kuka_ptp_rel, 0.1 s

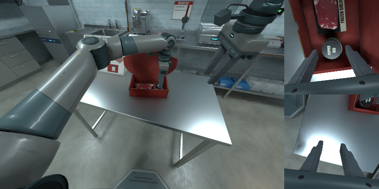R joints 121 50 -85 121 -67 101 -17, 481 -246 266, 16 0 -99, 99 -1 16, 44. L joints 99 2 -94 68 100 -89 -24, 663 -80 80, 0 0 -100, 100 -1 0, 71. Torso joints 658. Base. Head 4 45. Camera 136 3 486, 71 5 -71, 8 -100 0

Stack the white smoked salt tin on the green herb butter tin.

R: PTP_REL {A1 -0.63, A2 -1.65, A3 -0.73, A4 -2.80, A5 -1.54, A6 -0.74, A7 -1.46}
L: PTP_REL {A1 1.62, A2 1.98, A3 0.51, A4 3.04, A5 0.76, A6 -0.61, A7 1.16}
